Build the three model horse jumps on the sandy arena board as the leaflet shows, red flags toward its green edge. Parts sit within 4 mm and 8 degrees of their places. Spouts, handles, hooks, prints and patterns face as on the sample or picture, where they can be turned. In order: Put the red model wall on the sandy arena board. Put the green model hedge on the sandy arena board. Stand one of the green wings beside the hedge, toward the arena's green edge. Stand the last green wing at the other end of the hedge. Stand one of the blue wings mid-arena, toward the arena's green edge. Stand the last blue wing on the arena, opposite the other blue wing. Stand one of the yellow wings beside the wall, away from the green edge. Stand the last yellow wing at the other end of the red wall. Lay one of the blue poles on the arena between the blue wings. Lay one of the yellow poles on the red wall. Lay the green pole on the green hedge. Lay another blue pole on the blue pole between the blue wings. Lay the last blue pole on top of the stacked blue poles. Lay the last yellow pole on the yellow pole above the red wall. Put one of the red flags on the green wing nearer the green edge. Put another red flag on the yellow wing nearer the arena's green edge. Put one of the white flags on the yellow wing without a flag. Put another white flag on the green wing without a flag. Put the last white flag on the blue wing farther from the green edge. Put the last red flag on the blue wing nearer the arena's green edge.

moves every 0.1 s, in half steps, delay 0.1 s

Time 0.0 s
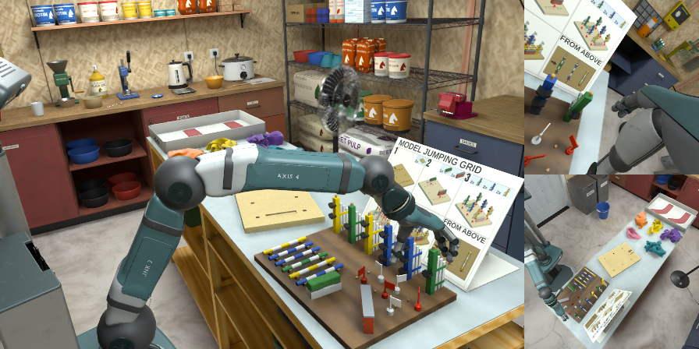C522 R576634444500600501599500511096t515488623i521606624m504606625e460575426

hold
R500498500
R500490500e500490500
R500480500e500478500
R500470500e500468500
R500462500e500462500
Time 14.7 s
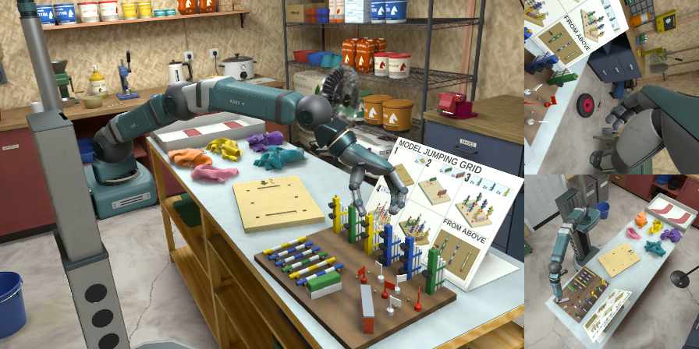C522 R553604444501587450600500503046t515517624i521577625m504577625e448556513

hold
hold
hold
hold
R497524500
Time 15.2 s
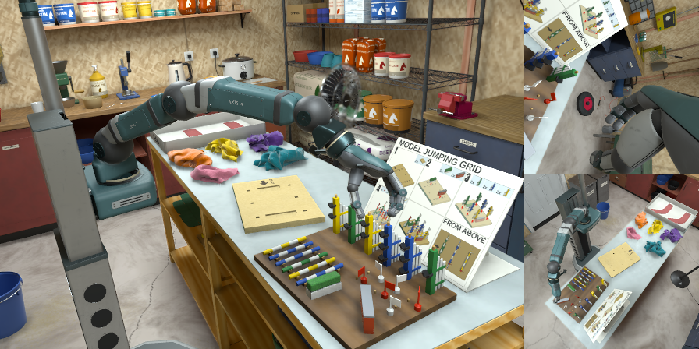C522 R552604443501587450600500502046t515517624i521577625m504577625e448556512

R496552501
R494578500
R492594500
R490608498
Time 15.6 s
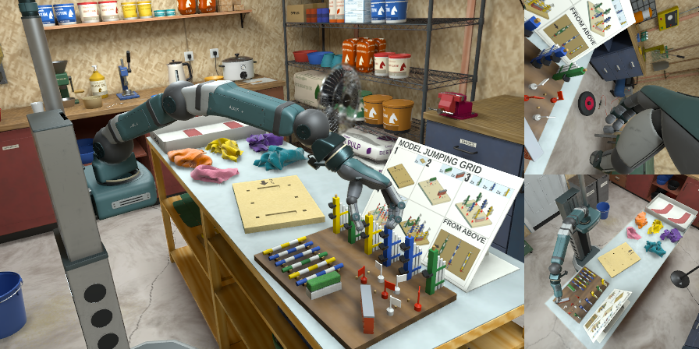C522 R551614443501587450600500502046t515517624i521577625m504577625e448556512

R489614500500500500500
R492608500
R492598500
R492578500
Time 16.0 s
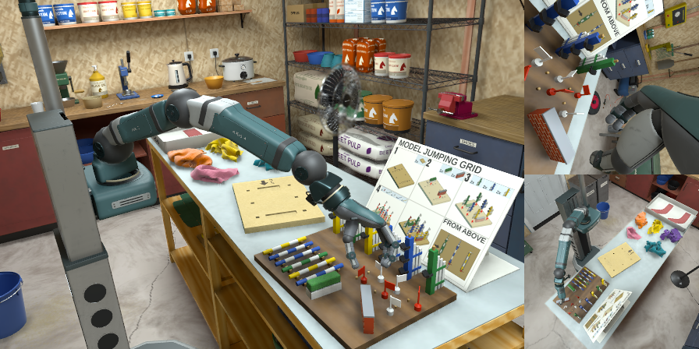C522 R549634442501587450600500502046t515517624i521577625m504577625e449561510

R493556501
R496530501500500500500
hold
hold
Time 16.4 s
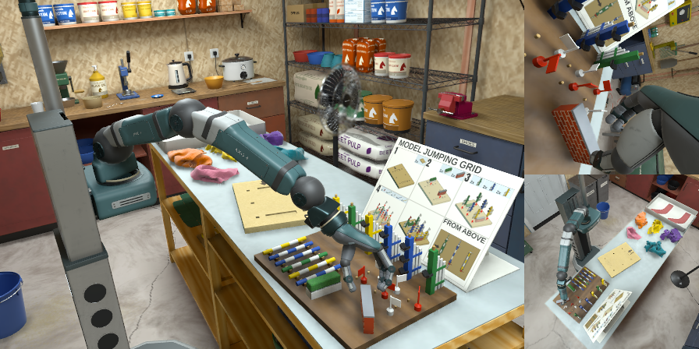C522 R548649442500587450600500502046t515517624i521577625m504577625e451566509

hold
R503520500501502499500
R503540500
R501550499
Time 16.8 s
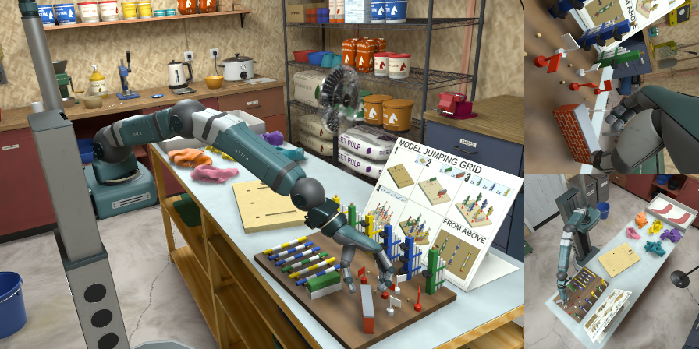C522 R548651442500587450600500501046t515517624i521577625m504577625e451567509

R500544500
R499528501
hold
hold
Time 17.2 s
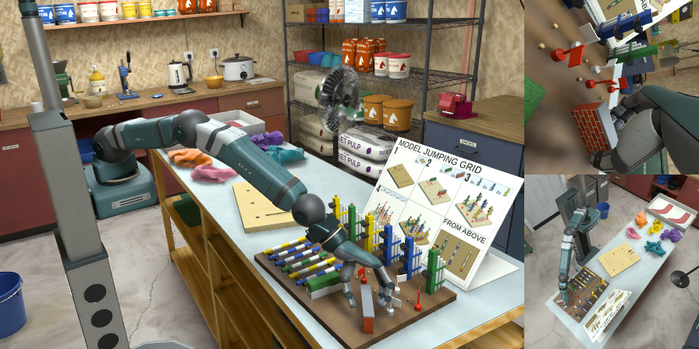C522 R548660442500587451600500501046t515517624i521577625m504577625e452573508

Rt500505500i500495500m500495500
hold
Rt500505500i500495500m500495500
R500500500t500504500i500495500m500495500
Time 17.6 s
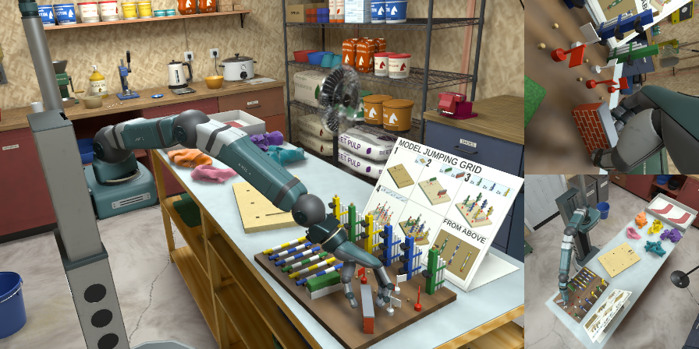C522 R548660442501587450600500501039t515520624i521574625m504574625e452573508

Rt500503500i500495500m500495500
Rt500503500i500495500m500495500
Rt500503500i500495500m500495500
Rt500503500i500495500m500495500
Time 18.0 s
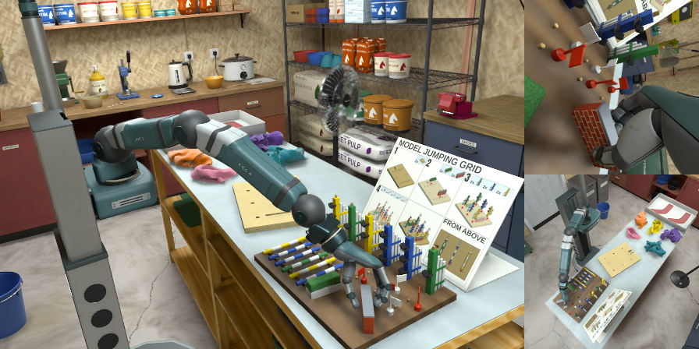C522 R548660442501587450600500501030t516523624i521568625m504568625e452573508

Rt499504500i500495500m500495500
Rt499504500i500495500m500495500
Rt500504500i500495500m500495500
Rt500499500i500499500m500495500
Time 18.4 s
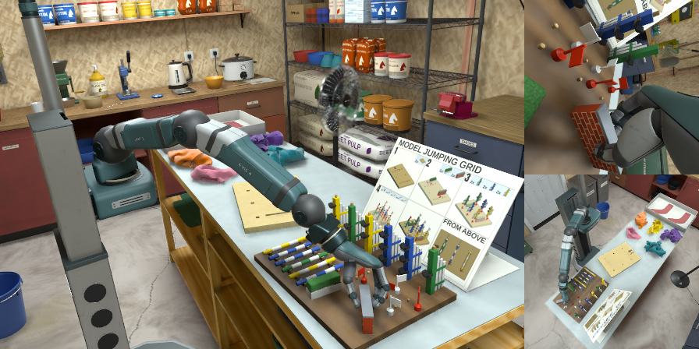C522 R548660442501587450600500501019t515527624i521562626m504561626e452573508

Rm500494500
Rt500505499i500496499m500499499
Rt501513497i500492498m500499498
Rt502519496i499490497m500498498
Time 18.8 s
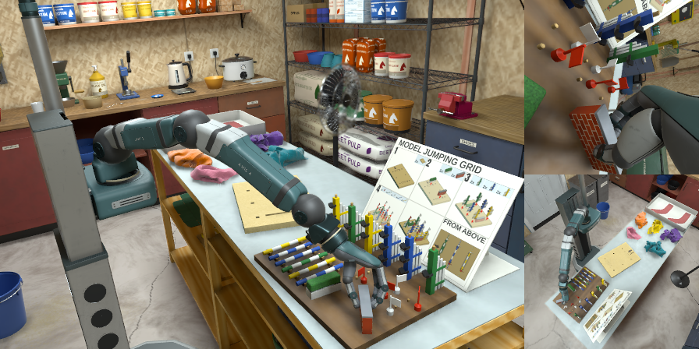C522 R548660442501587450600500501019t515526624i521561625m504558626e452573508

Rt502518495i499490496m500495497
Ri499489496
hold
hold
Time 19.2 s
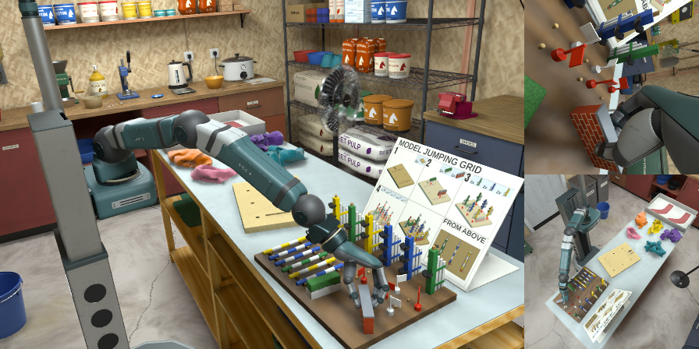C522 R548660442500587451600500501016t515529624i521560625m504559625e452573508

hold
hold
hold
R499498499
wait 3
R501480501
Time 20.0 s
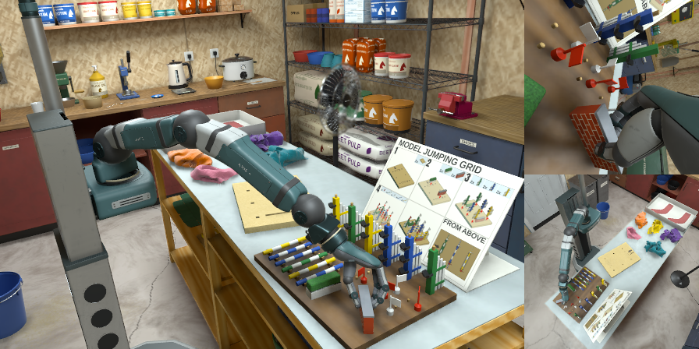C522 R548660442500587450600500501016t515529624i521560625m504559625e452573508

R504458507499498499500
R509442527499496499500
R516438550500492500500
R524428567501490501500
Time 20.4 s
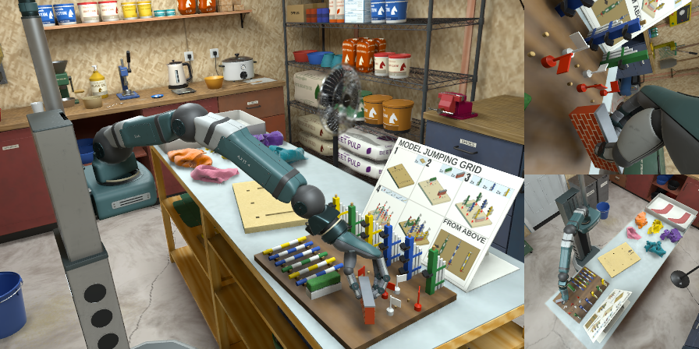C522 R549653444502587450600499502016t515529624i521560625m504559625e452568509

R529418579501488501500
R529410585501488501500
R530412586501488501500
R531416583501488501500
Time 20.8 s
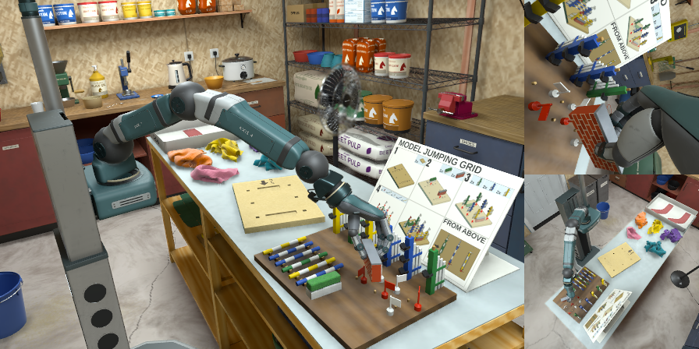C522 R554638458505587450600500509016t515529624i521560625m504559625e451555517

R528424578500488500500
R522438562500492500500
R515454546501494501500
R509476524
